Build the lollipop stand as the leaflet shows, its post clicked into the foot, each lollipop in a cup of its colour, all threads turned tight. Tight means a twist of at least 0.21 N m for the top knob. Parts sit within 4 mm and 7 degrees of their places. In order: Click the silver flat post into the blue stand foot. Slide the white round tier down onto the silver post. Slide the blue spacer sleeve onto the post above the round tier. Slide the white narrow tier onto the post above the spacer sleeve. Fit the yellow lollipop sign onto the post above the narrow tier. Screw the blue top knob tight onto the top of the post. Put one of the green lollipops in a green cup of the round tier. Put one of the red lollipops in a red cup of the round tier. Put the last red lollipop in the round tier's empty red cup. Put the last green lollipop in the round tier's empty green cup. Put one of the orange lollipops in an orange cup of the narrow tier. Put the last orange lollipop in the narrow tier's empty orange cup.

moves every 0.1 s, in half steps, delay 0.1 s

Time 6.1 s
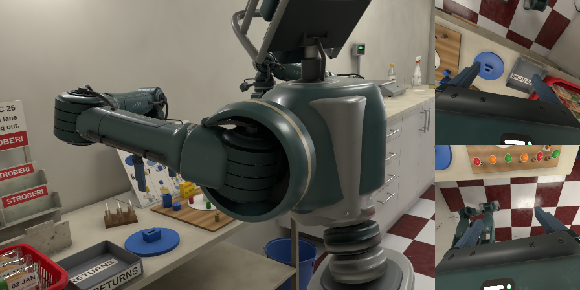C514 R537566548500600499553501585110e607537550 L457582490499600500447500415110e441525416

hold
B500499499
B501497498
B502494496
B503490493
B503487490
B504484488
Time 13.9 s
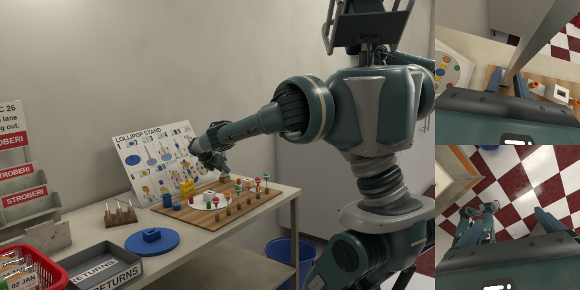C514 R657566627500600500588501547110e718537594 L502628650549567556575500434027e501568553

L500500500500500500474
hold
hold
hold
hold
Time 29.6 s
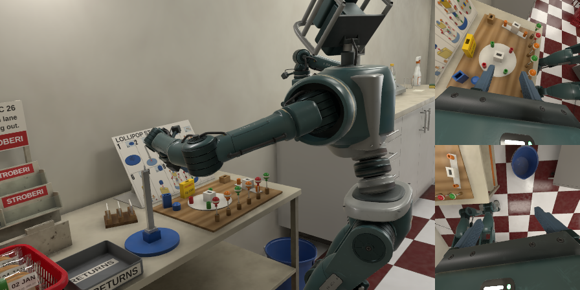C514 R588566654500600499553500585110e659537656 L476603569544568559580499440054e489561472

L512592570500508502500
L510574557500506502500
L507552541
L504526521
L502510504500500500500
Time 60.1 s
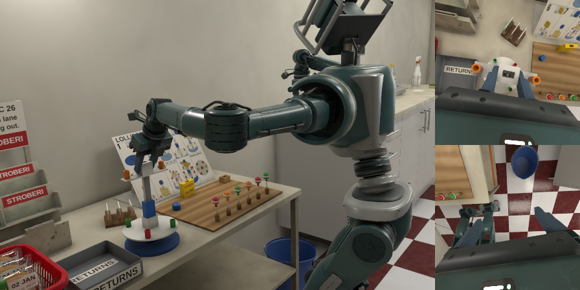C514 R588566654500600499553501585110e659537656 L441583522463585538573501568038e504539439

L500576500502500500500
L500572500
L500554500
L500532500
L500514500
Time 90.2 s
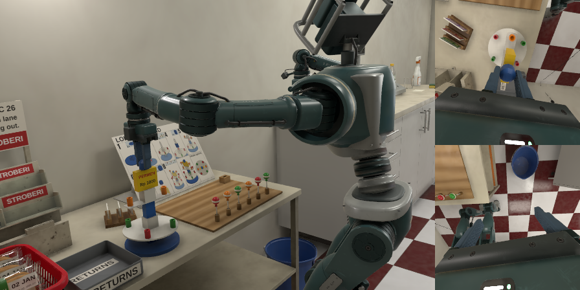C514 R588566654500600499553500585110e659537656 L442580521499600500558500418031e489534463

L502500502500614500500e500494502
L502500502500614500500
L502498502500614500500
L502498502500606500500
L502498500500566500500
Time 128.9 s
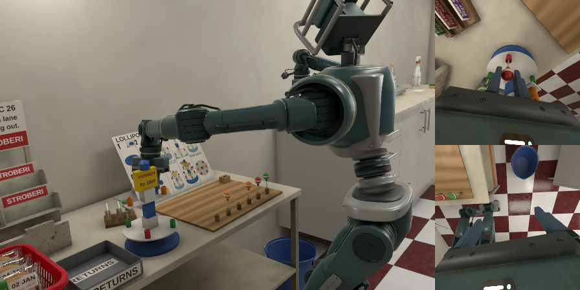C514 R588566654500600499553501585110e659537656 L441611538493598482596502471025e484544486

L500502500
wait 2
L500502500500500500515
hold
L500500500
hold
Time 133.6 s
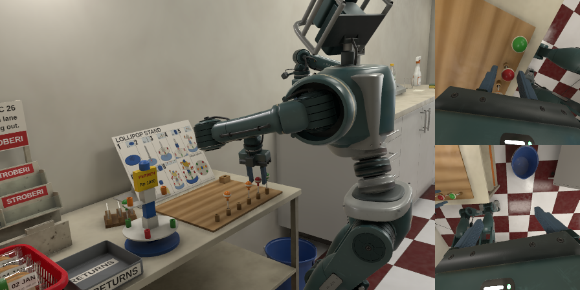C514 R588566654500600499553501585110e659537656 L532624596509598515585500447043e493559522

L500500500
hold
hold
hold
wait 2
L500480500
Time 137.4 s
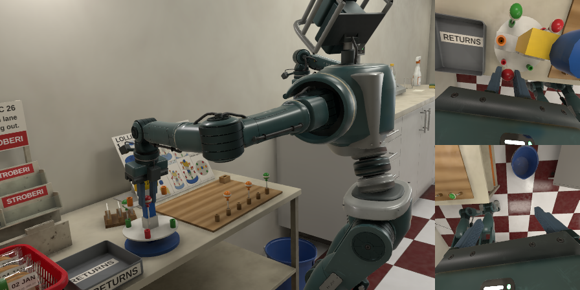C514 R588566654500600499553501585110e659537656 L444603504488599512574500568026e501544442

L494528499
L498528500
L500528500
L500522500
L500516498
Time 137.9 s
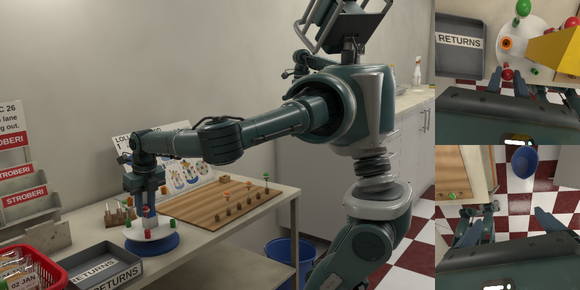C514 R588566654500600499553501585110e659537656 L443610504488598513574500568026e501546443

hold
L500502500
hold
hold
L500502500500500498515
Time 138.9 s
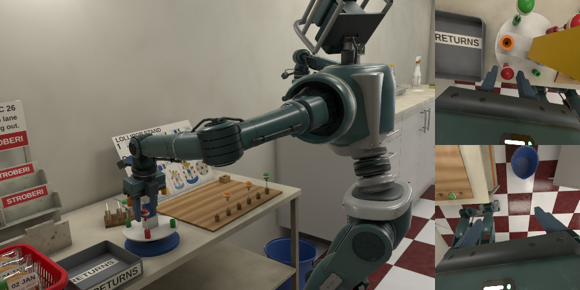C514 R588566654500600499553501585110e659537656 L443612504489599513574499568040e500546443

hold
L502486498
L504470496
L507454495
L516448500500504500500
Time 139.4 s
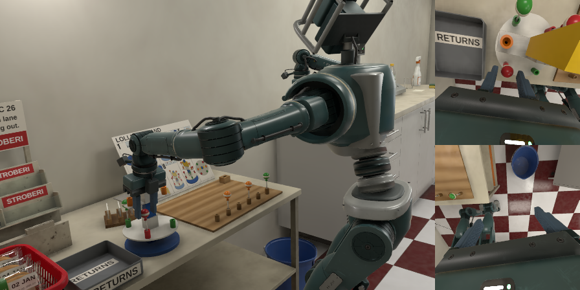C514 R588566654500600499553501585110e659537656 L444609503489599513574499568040e501546442

L550464524500516500500
L583488548500530500500e505490491
L600502562500536500500
L603506566500538500500
L607508566500540498500
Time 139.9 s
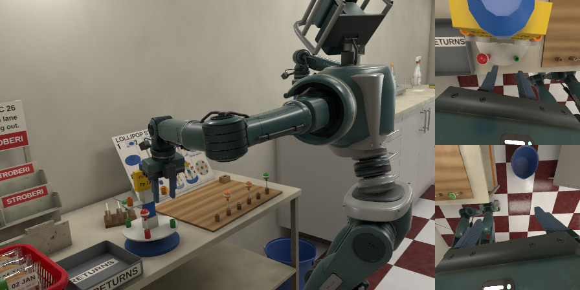C514 R588566654500600499553501585110e659537656 L460602512491598515585500552040e503543440

L607508566500540498500
L605506566500538500500
L605506568500538498500e469506543
L601506570500540498500e463506560
L598506573500540500500e457508574
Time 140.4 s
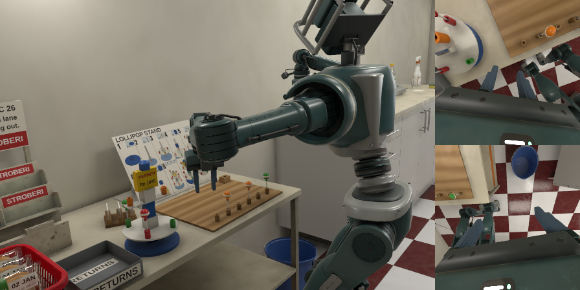C514 R588566654500600499553500585110e659537656 L488604531497599517598500518040e497545447

L592508581500538500500
L583506588500538498500
L572506597500540498500
L565506602502540498500
L565506606502538500500
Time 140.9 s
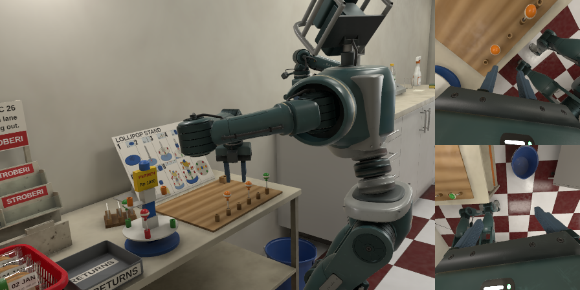C514 R588566654500600499553500585110e658537656 L512606555504599516598500480040e486549475

L563506606500538500500e503506635
L563508606500538500500e514504628
L562506608502540498500e528504628
L560506607502540498500
L557506603502538500500
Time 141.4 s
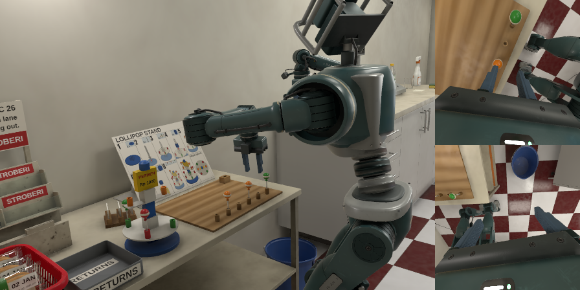C514 R588566654500600499553500585110e659537656 L530608584510599513584499445040e488551512

L549504584502530500500
L533502560502520500500
L515502530502510500500
L503502508
hold
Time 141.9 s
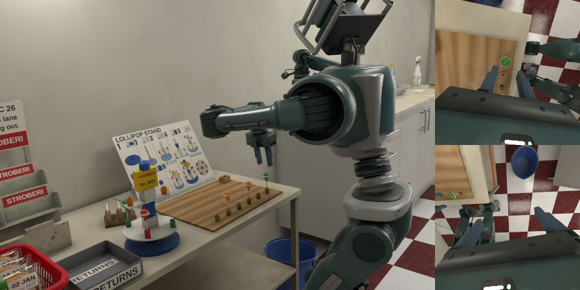C514 R588566654500600499553500585110e659537656 L541609604513599511568499427040e497552532

hold
L499518506
L501538510
L503552512
L505556511502500500500
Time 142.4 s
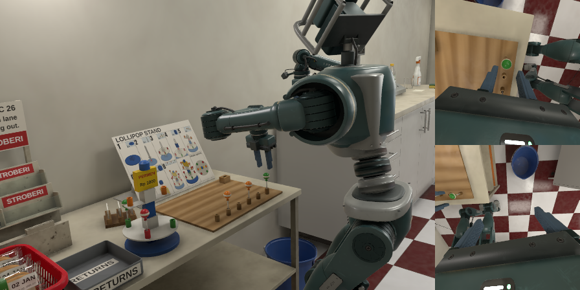C514 R588566654500600499553501585110e659537656 L541613605513599511568499427040e498554533

L505548507
L504532504
L502516502
hold
hold
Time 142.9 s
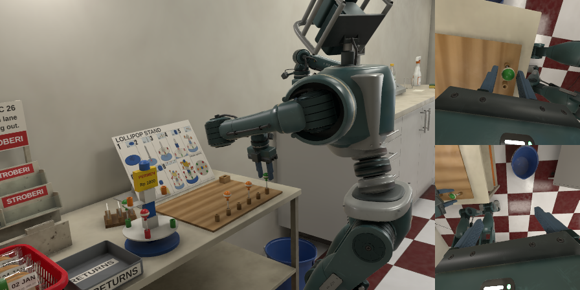C514 R588566654500600499553501585110e659537656 L541624607513598512568500427040e501560534

hold
L500498500500500500481
hold
L500500500
hold
hold
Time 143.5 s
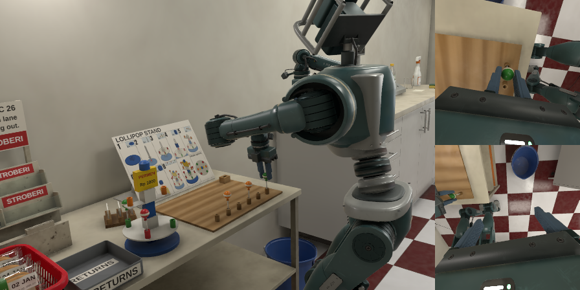C514 R588566654500600499553501585110e659537656 L541624607513598512568500427026e501560534

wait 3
L500484500
L500464500
L496442500
L489430495500498500500
L462444478500488500500
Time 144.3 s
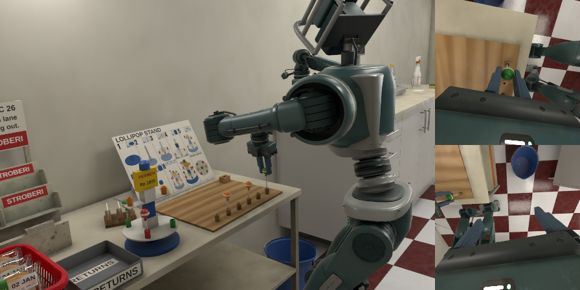C514 R588566654500600499553501585110e659537656 L541616607513598512568500427025e499556534

L434466460500476500500
L413484448500468498500
L402492443498466500500
L398494438498464500500
L398494438500464500500
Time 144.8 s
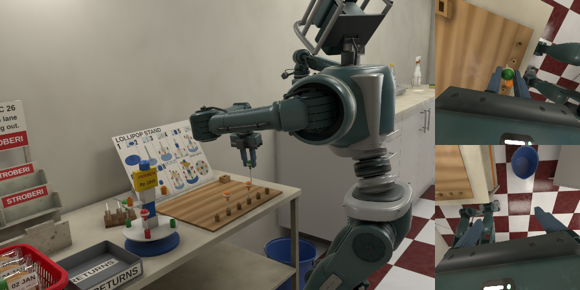C514 R588566654500600499553501585110e659537656 L520607594509598515585500447025e488551513

L398494438500464500500
L400494436498462500500
L407494431498462500500
L414494424500464502500
L423496413500464502500
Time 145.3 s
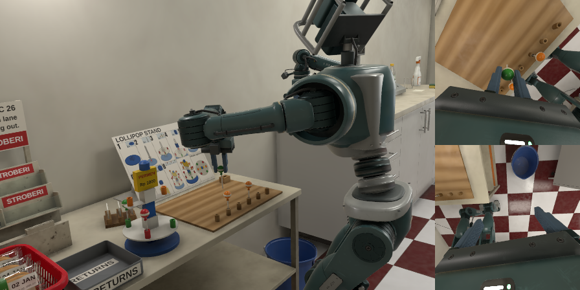C514 R588566654500600499553501585110e659537656 L493605575504598517598500480025e485549488

L434496406500464500500
L441494401498464500500
L445494397498464500500
L448494393498464500500e529482405
L450494394500464500500
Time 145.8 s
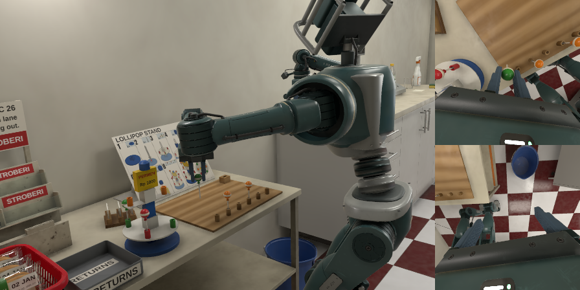C514 R588566654500600499553501585110e659537656 L476603548497598518599500515025e490546462

L450494394500464500500
L449496396498464500500
L459496417498472500500
L472496443500482500500
L485498470500490500500
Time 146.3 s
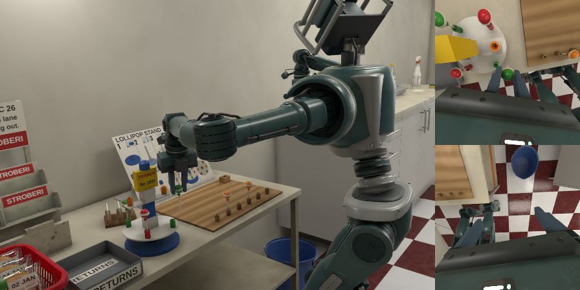C514 R588566654500600499553501585110e659537656 L465602523493598516591500542025e499544445

hold
hold
hold
hold
L488508501496500504500
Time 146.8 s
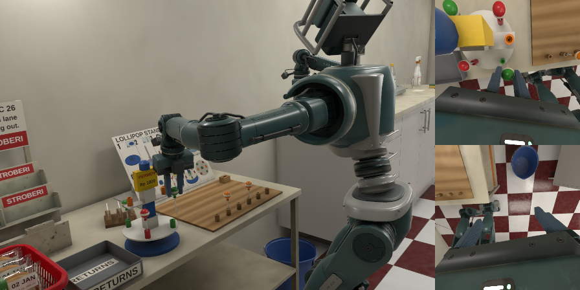C514 R588566654500600499553501585110e659537656 L463602519492598516589500546025e500544443

L478516502494500503500
L482524500496500502500
L492528499498500502500
L498530500
L500528500
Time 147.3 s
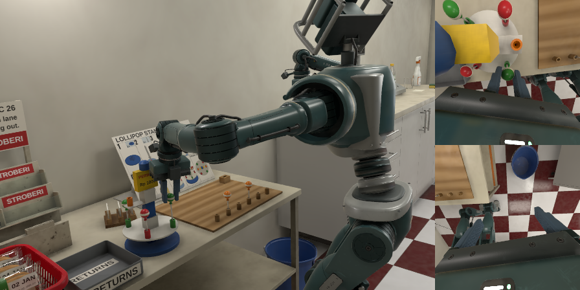C514 R588566654500600499553501585110e659537656 L459608519490599512589503546025e498546446

L500524500
L500516500
L500508500
hold
hold
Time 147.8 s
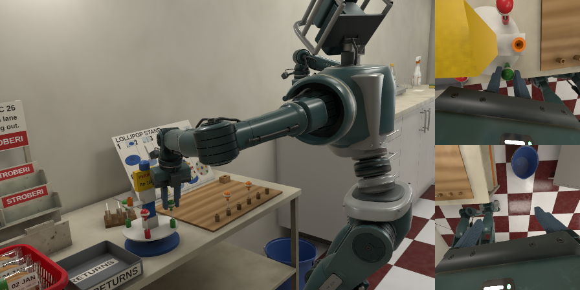C514 R588566654500600499553501585110e659537656 L459612519490599512589503546025e498547446

hold
L500500500500500500515
hold
hold
hold
hold
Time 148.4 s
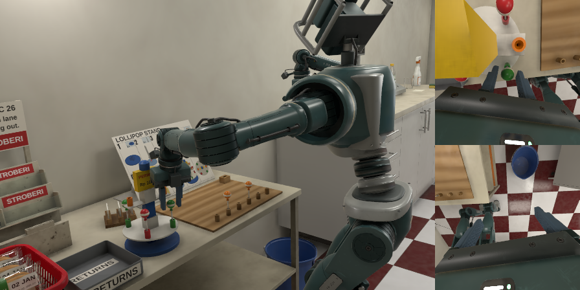C514 R588566654500600499553501585110e659537656 L459612519490599512589503546040e498547446

hold
hold
hold
L500486498500500500503
L502472496
L506456497
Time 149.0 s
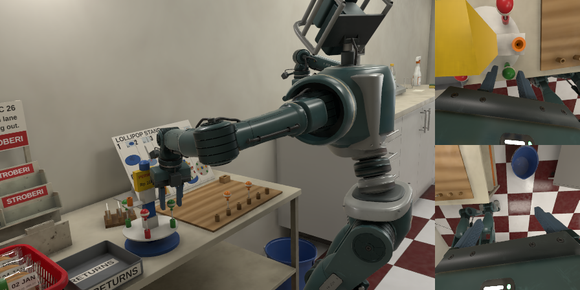C514 R588566654500600499553501585110e659537656 L459611519490599512589503546043e498547446

L514448502500502500500
L539468531496506498500
L565496564492510495500e471494541
L581512584491514495500
L583514586492516495500
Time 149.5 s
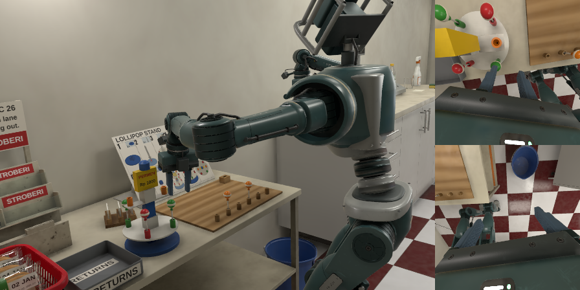C514 R588566654500600499553500585110e659537656 L468603525492599510591503542043e496544449

L585516586492516495500
L587516586492514495500
L587518586492514495500
L581516584492516495500
L565512568492512495500
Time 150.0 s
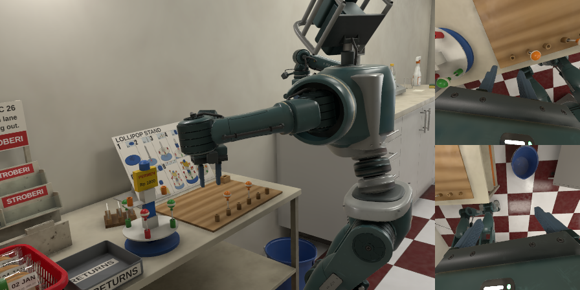C514 R588566654500600499553500585110e659537656 L491607550497600503596502529043e486548473

L547508546494508497500e495502566
L525504525
hold
hold
hold
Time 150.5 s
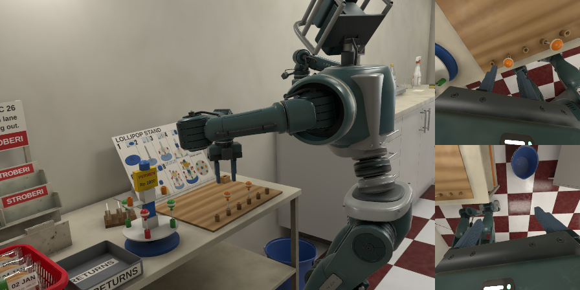C514 R588566654500600499553501585110e659537656 L502609561499600499597501522043e485549489

L500520500
L502540500502500498500
L502554500
L500558500
L502548500
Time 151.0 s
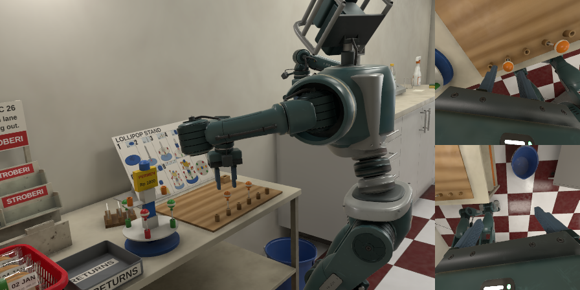C514 R588566654500600499553501585110e659537656 L502616561500600500597500522043e485553488

L502532500
L500516500
hold
hold
hold
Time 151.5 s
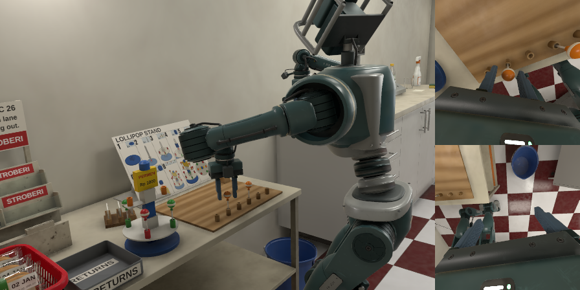C514 R588566654500600499553501585110e659537656 L502624561500600500597500522043e486557489

L500500500500500500478
hold
hold
hold
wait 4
L500480500
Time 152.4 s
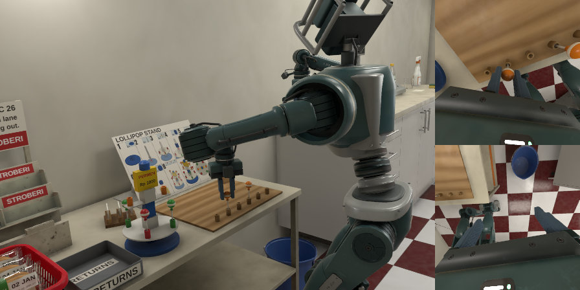C514 R588566654500600499553501585110e659537656 L502624561500600500597500522026e486557489

L500458500
L496434496500498500500
L491420487500492500500
L474420461500478500500
L457428435498462500500
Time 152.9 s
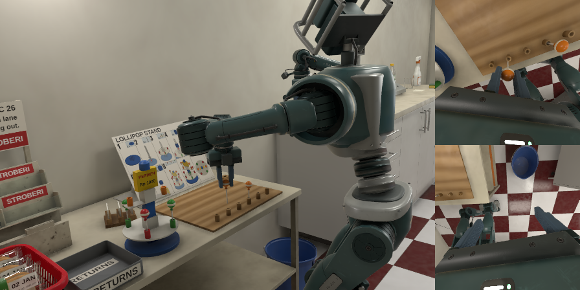C514 R588566654500600499553501585110e659537656 L501608559500600501596500527026e485549483

L447432418498452498500e512462411
L444434411500448500500e519460404
L442432409500446500500
L441434413498446500500
L432432422498446500500
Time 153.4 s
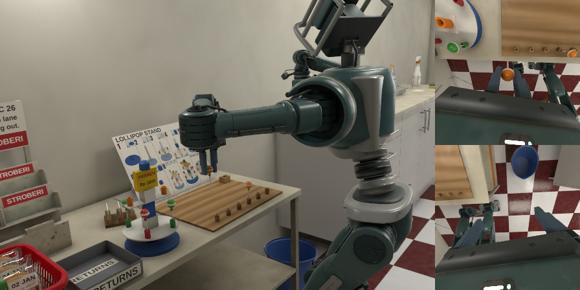C514 R588566654500600499553501585110e658538656 L488592538500600502577499564026e489542462

L425434431498446500500
L415434446498446500500
L406434457500446502500
L401434469500446502500
L394432476498446502500
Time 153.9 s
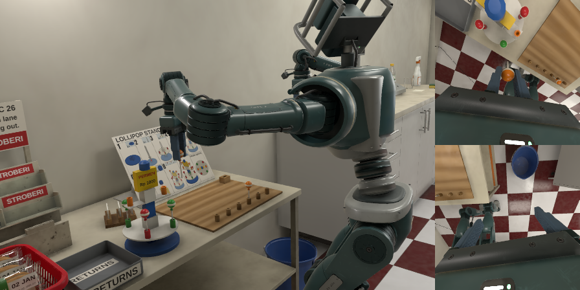C514 R588566654500600499553501585110e658538656 L466573520500600501535499594026e494537452

L392434480498446502500e481464546
L395438482500448502500e482458550
L409460484500456502500e486458549
L429492486498466502500
L460532494498480502500
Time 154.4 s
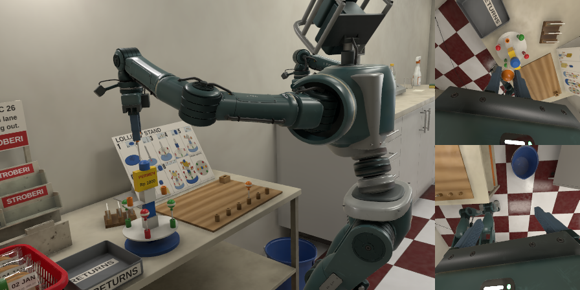C514 R588566654500600499552501585110e659537656 L439557513500600501486499599026e490527464

L484568500
L496586500500500502500
L500584500
L502568502
L500548502
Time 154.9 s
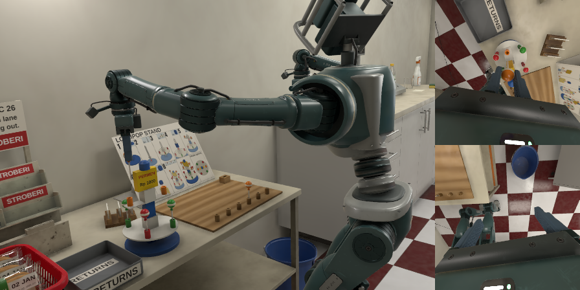C514 R588566654500600499553501585110e659537656 L434573512499600500477499597026e489533463

L500524500
hold
L500500500
hold
L498502500
L491508495498500502500
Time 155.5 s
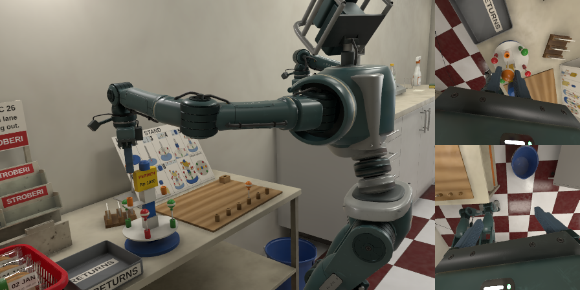C514 R588566654500600499553501585110e659537656 L434580512499600500478499597026e490536462

L483516490496500504500
L487524492
L494528497
L498530500
L500528498
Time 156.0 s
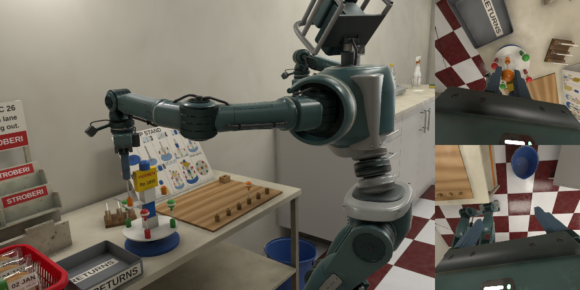C514 R588566654500600499553501585110e659537656 L431584511497600498478501597026e489537463

L500522500
L500514500
L500508500
hold
hold
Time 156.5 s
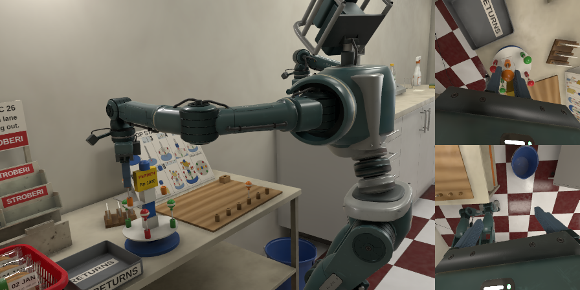C514 R588566654500600499553501585110e659537656 L431590511497600498478501597026e489539463

hold
L500500500500500500514
hold
hold
hold
hold
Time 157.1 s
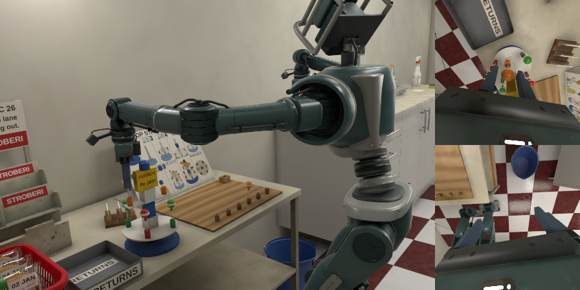C514 R588566654500600499553501585110e659537656 L431590511497600498478501597040e489539463

hold
L500486500
L500470500
L502452502500500500503
L508440505500504500500
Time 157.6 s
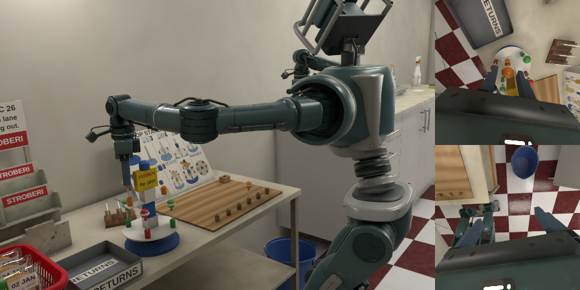C514 R588566654500600499553501585110e659537656 L431587511497600498478501597040e489538463

L528430521500520500500
L550430540500538500500
L572454556500548500500
L587480568500552498500e500488504
L592494573500552498500e497488512
